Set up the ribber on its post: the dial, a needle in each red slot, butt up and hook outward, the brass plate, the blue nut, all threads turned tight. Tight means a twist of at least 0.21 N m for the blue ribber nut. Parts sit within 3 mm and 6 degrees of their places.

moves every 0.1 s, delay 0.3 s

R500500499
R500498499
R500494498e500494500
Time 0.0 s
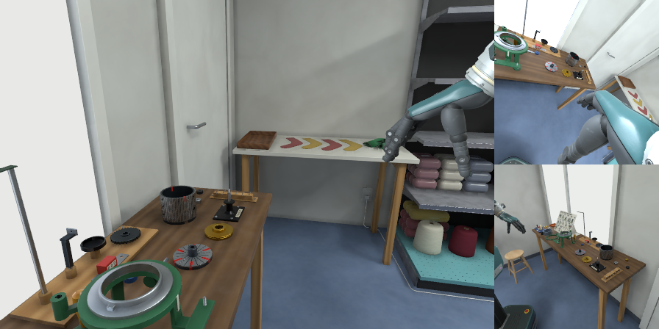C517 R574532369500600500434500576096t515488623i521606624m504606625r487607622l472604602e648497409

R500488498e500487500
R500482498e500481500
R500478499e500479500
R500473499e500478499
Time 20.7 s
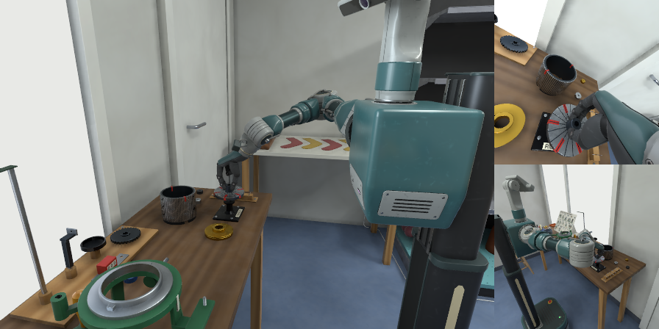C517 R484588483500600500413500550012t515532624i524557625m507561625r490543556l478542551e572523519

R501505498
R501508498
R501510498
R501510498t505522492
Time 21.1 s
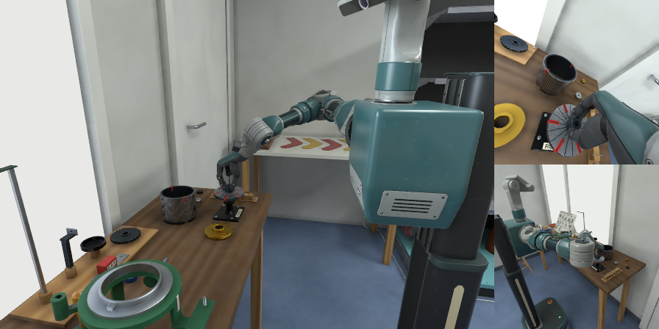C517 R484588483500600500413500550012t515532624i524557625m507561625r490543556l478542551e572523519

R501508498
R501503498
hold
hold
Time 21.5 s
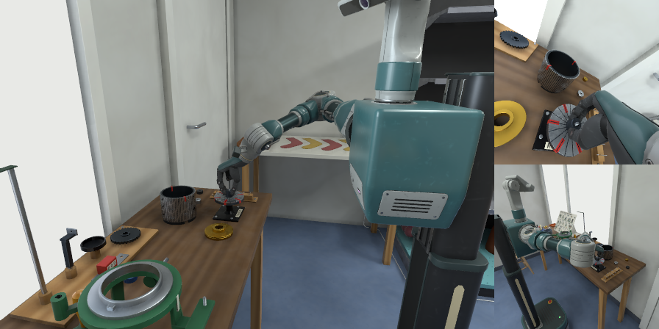C517 R484593483500600500413500550012t515532624i524557625m507561625r490543556l478542551e570523519

hold
R501500498t502511497i499494498m499494498
Rt500499500i500499500m500499500
Ri500501500m500501500
Rt500499500i500502500m501502500
Rt500498500i500502500
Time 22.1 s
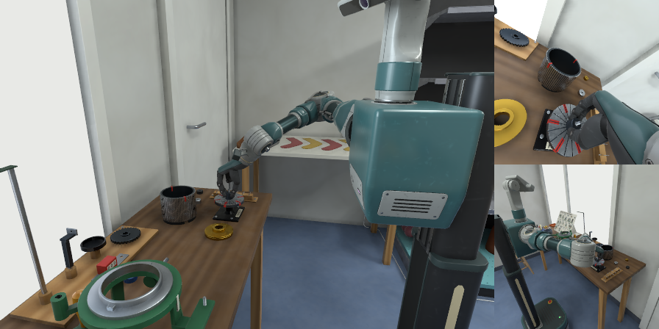C517 R484594483500600500413500550012t515532624i524557625m506561625r490543556l478542551e570524519

Rt500497500i500503500m500502500
Rt500492500i500511500m500508499r500500503l500499501
R501499499t500492500i500512500m499511499r500499504l501498505
Rt500495500m500507500r500498507l500499504
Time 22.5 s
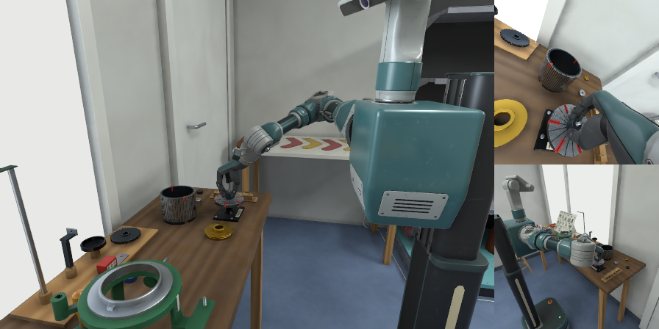C517 R484594483500600500413500550017t515530624i524559626m507564626r490543556l478542551e570524519

Rt500498500l500499503
Rm500499500r500501503l500500502
Rr500500502
Rr500500502l500500502
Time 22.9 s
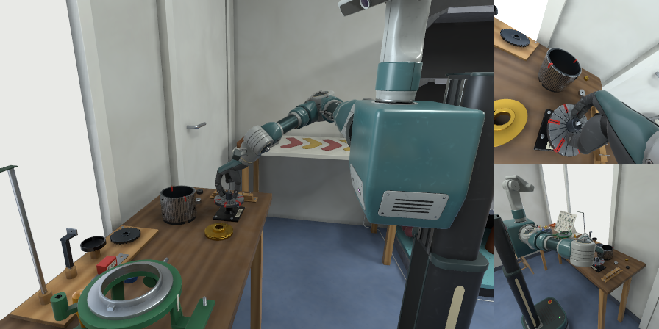C517 R484594483500600500413500550035t515522624i524571626m506573625r490541560l479540555e570524519

Rr500499502
Rl500500502
Ri499500500
Rl501500501
R501497499
R501493499l501499501
R501485499
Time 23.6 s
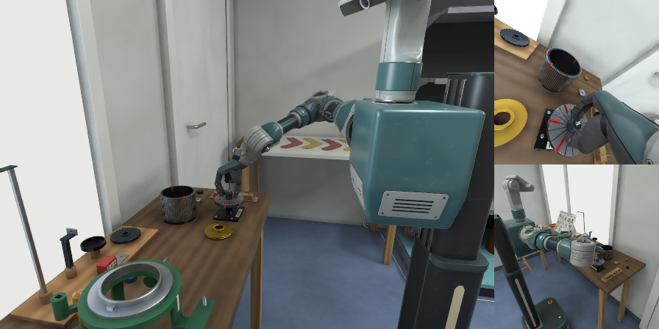C517 R484594483500600500413500550036t515521624i524572626m506572625r490541566l478540559e570524519

R500475498
R500473498
R501480499
R501489499
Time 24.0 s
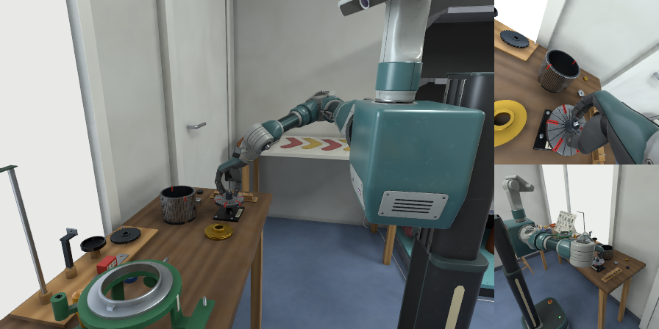C517 R484591483500600500413500550036t515521624i523572626m506572625r490540566l479539560e571523519

hold
hold
hold
Rt500499500i500502500m500499500
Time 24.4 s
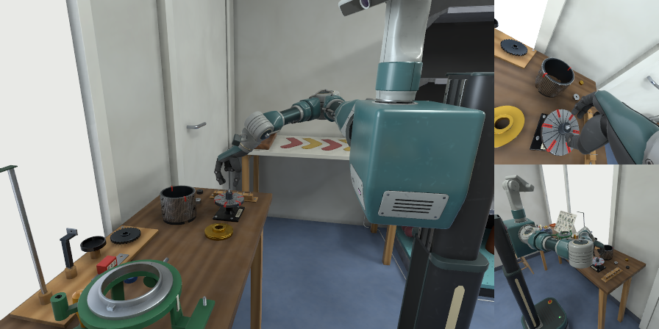C517 R484583483500600500413500550036t515521624i523572626m506572625r490540566l479539560e573523520

R501499499t500492502i499510502m499492496
Rt500480501i496522501m499478479
Rt501475500i494526499m500472459
Rt500475497i494522497m500481460
Rt500484497i497513497m501495473
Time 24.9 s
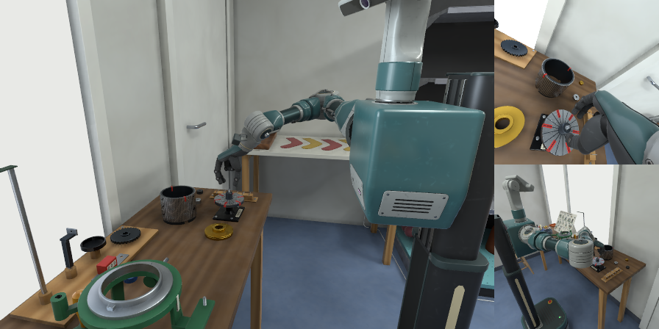C517 R484583483500600500413500550038t515519625i523575626m506570624r490540566l479539560e572522519

Ri498505498m501500489
Ri498502499m500500495
hold
hold
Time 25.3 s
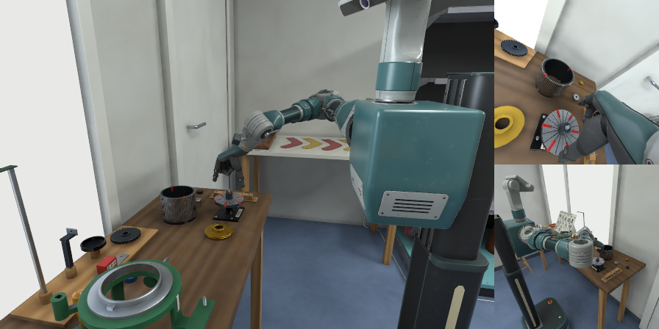C517 R484583483500600500413500550068t515491624i517604625m506543580r490540566l479539560e573522520

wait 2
R503499503501500500500t500507502i500492502
R506499508501499501500t500513502i500487502
R508499511501499502500t500515500i500484498
R509500512501499502500t500511497i500488494
